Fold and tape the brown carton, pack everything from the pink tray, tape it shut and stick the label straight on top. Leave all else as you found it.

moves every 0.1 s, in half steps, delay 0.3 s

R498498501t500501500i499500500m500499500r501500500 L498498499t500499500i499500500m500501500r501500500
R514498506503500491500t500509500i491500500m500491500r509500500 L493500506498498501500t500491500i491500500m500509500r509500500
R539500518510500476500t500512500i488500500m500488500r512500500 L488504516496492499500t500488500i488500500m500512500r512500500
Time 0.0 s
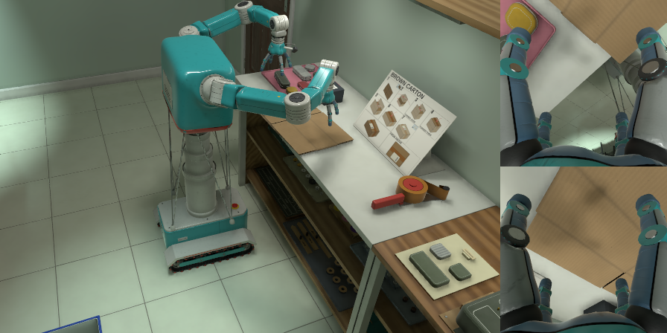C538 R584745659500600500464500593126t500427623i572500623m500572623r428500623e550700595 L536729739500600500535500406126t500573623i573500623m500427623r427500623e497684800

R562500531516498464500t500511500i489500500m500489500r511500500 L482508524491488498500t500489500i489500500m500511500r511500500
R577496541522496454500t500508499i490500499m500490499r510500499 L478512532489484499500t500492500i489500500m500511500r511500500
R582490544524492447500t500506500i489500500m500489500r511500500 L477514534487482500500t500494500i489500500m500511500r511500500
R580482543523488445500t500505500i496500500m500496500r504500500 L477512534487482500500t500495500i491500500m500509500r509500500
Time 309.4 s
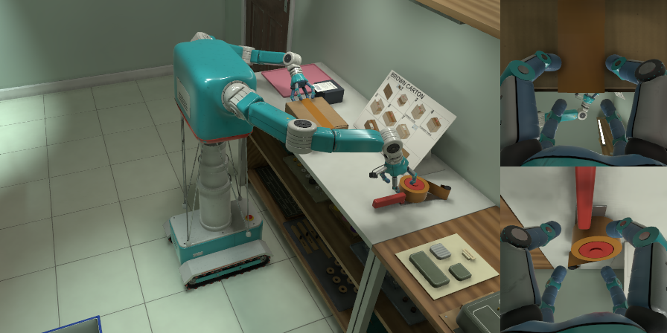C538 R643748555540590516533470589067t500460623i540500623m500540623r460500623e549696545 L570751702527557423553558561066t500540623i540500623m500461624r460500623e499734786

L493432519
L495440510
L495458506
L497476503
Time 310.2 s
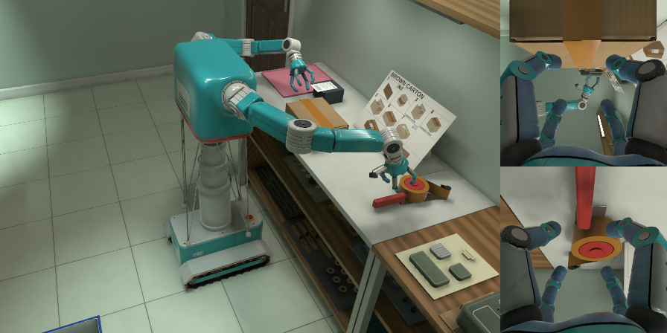C538 R643748555540590516533470589067t500460623i540500623m500540623r460500623e549696545 L568735707527557423554558561066t500540623i539500623m500461624r460500623e498727791

hold
L502500499
hold
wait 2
L498496499t500502501i504500501m500497500r496500500
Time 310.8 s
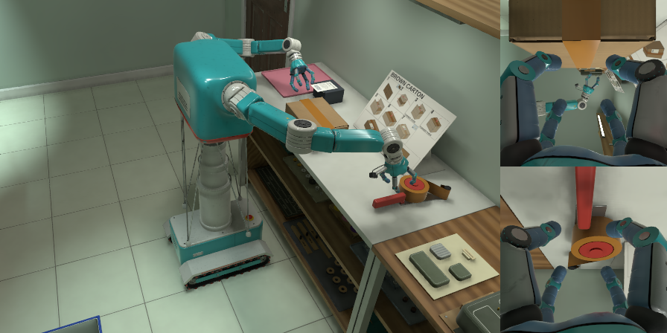C538 R643748555540590516533470589067t500460623i540500623m500540623r460500623e549696545 L568736707527557422554558561066t500540623i539500623m500461624r460500623e498727791

Lt500511503i517500501m500489502r485500501
Lt500521503i535500498m500477502r464500497
Lt500525500i546500489m500472499r458500492
Lt500521497i536500487m500477497r461500486
Lt500513497i524500487m500487497r479500490
Li513500491r488500492
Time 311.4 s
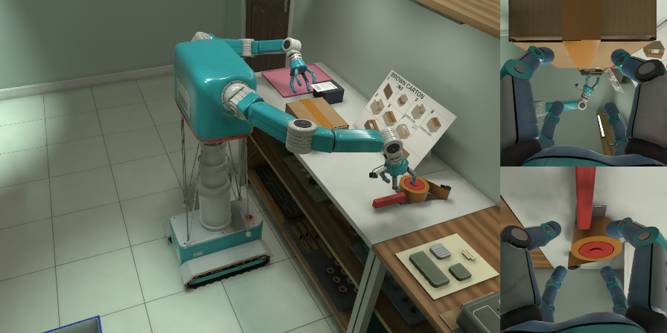C538 R643748555540590516533470589067t500460623i540500623m500540623r460500623e549696545 L568736707527557422554558561097t500555626i563500625m500445626r438500624e498727791

Lr493500494
Rr501500500 Lm500501500
R492494515502492499500t500509500i491500500m500491500r509500500 L499498504509500495500t500488500m500510500
R479490542506480498500t500511500i488500500m500488500r512500500 L498500515524500489500m500512500r498500499
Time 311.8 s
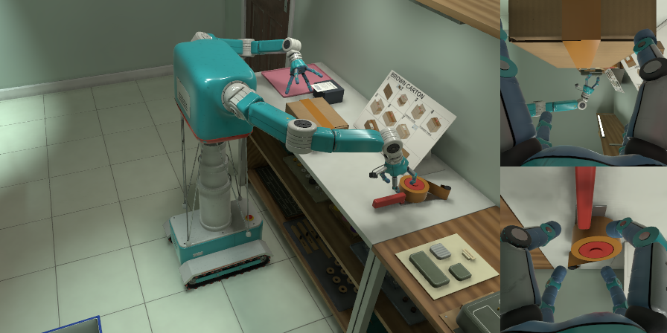C538 R643748555540590516533470589067t500460623i540500623m500540623r460500623e549696545 L568736707527557422554558561126t500572623i595500610m500428623r408500612e498727791

R468484566509466495500t500512500i488500500m500488500r512500500 L498500521538502482500t500489500m500511500
R460480583511456495500t500511500i488500500m500488500r512500500 L497502526547502477500t500493499m500511499
R456480591513452494500t500505499i493500498m500493498r508500498 L499502530553502476500t500494500m500511500
R456478595513452494500t500516493i476500489m500476489r525500488 L499504530555502475500t500495500m500512500
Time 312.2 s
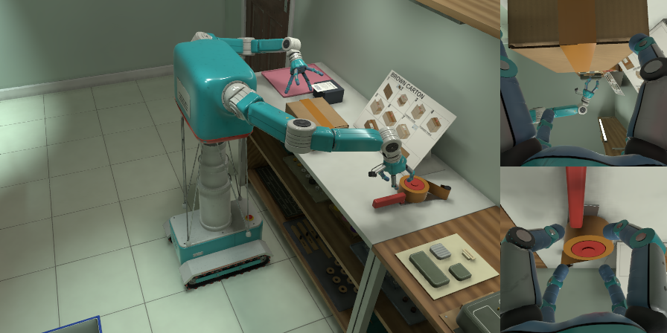C538 R639747563538589525519466592047t500470623i530500623m500530623r470500623e547694543 L568736710531567433558543569108t500560624i596500609m500440623r403500608e499722792

R456478595513452496500t500502500i497500499m500497499r504500499 L499504530555502475500t500494500m500512500
R457478594515450495500t500511495i484500493m500484493r516500492 L499504530555502475500t500493500m500512500
R457480594515450493500t500495503i508500505m500508505r490500505 L500504529555502473500t500492500m500512500
R457480594513452494500t500504499i494500499m500494499r505500499 L500506529555502473500t500492500m500512500
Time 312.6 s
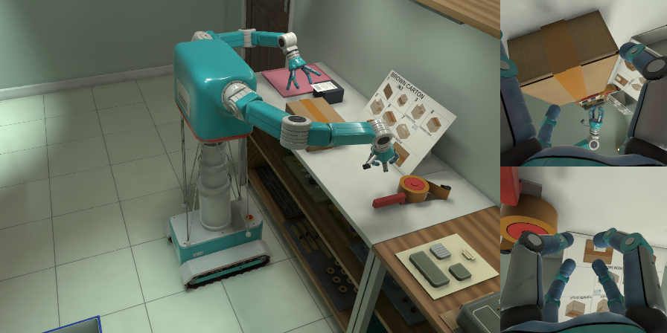C538 R631743582531585543489459590020t500482620i515500618m500515618r486500618e544691542 L568738717543580459563506577090t500554623i596500609m500451623r404500608e500711793

R456480595513452496500t500494504i510500505m500510505r489500506 L499508530555502475500t500492500m500512500
R457478594513450494500 L499508530555502475500t500492500m500512500
R459480594513452494500r492500503 L499506530555502475500t500488500m500505500
R457480594513452496500 L499506530555502475500t500488500m500505500
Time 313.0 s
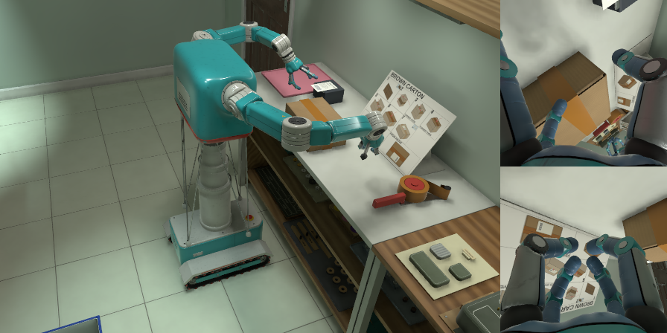C538 R620738606512578561452451572017t500483621i513500620m500514620r486500620e547695543 L569740725561579496560457567064t500544623i596500609m500466623r404500608e503704792

R456480595513450496500 L499508532555502475500t500487500m500504500
R457478594513452494500 L499510530555502475500t500496499m500508498
R464480582513460494500 L497508526546502478500t500485494i498500502m500525489r502500502
R474486560510470497500 L499504519533502484500t500495499i500500499m500505499r501500500
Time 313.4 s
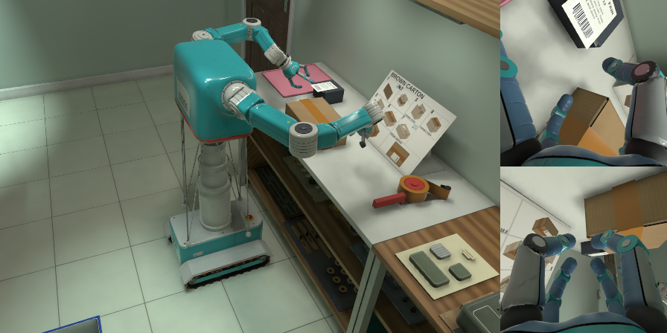C538 R612735624494572569430447549029t500479623i521500623m500521623r479500623e556704549 L569742732574564521551427545045t500531624i596500609m500473623r404500608e506701789

R483492534506482498500 L499500511520500490500t500487496i498500501m500513494r502500502
Lt500504503i502500498m500488505r498500498
L498498501502500499500m500489504
R498496499500500500500 Li503500497r497500497
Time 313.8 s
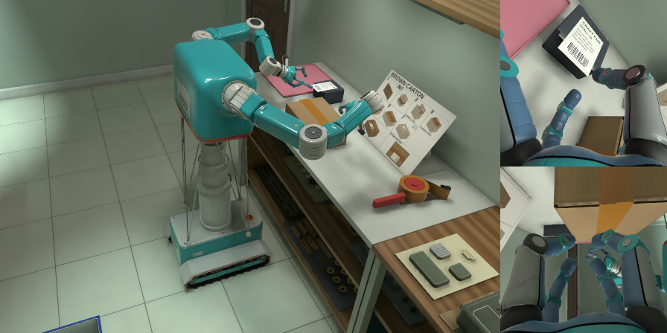C538 R604731640476567570418447522029t500479623i521500623m500521623r479500623e563710557 L570743738583543537539410518019t500519621i594500611m500487619r406500611e508701786

Li503500497
L502504501i503500497
L509512503i502500498r497500497
L516520506500502500500
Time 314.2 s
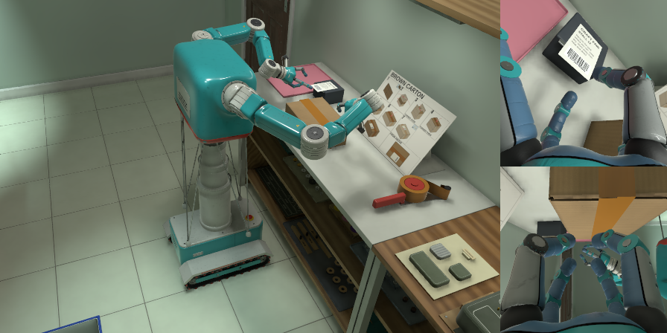C538 R604731641476567570418447522029t500479623i521500623m500521623r479500623e563710557 L570743738583542537538409517032t500524623i594500611m500478623r405500610e508701786

L523528508
L526530509500502500500i502500498
L526530509500504500500i502500498
L526528511i504500496
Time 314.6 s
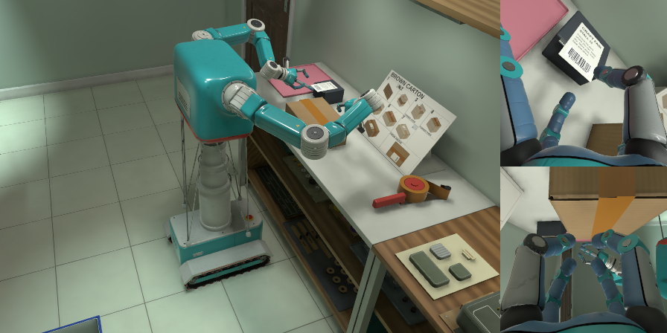C538 R604731641476567570418447522029t500479623i521500623m500521623r479500623e563710557 L574748739583542537538409517034t500524623i592500612m500477623r406500610e508704786

L527528513500502500500
L531522514
L534514515
L529506512
